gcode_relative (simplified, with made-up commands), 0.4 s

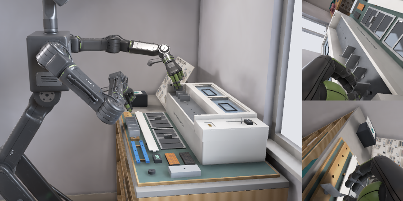R 379 57 100, 41 5 -91, 2 100 6, 13, tips 15 33 124, 24 61 125, 6 61 125, -10 40 66, -21 39 59. L 657 189 178, 40 -13 -91, 9 99 -10, 0, tips 16 -41 123, 24 -53 125, 6 -51 124, -10 -43 55, -22 -42 51. Base. Camera 196 -1763 639, 15 95 -26, 99 -16 1

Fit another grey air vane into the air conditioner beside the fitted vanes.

T1 G91 G1 X-2.1 Y6.9 Z-14.8 A-0.1 B-0.3 C0.9 S12.7
T2 G91 G1 X0.4 Y0.0 Z-0.3 A0.0 B0.0 C0.0 S0.6
